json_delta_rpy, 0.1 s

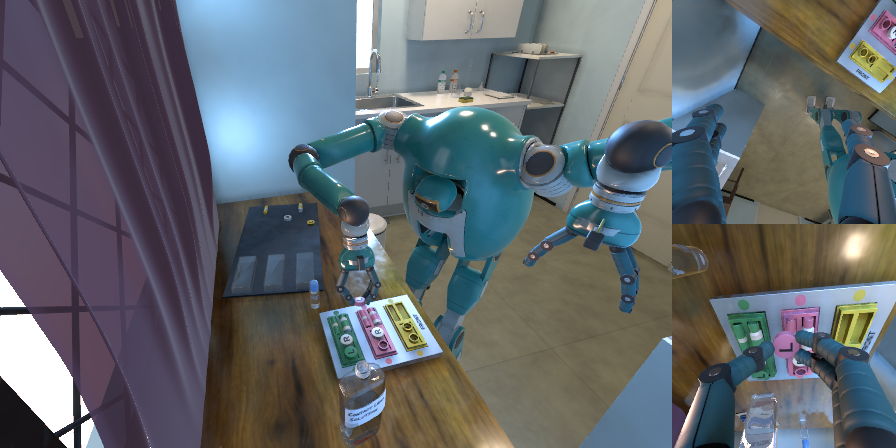R 485 19 86, 11 20 -97, -87 50 0, 22, tips 0 -19 145, 12 20 147, -12 19 146. L 341 398 303, 0 0 -100, 0 -100 0, 126, tips 0 75 145, 12 -74 147, -12 -74 147. Base. Camera 935 433 689, -57 -63 -53, -73 68 -2

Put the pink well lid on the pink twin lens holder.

{"right": {"position": {"x": 7.1, "y": 25.3, "z": -3.6}, "rotation": {"roll": 0.5, "pitch": -0.4, "yaw": 0.6}, "grip": 0.05}}
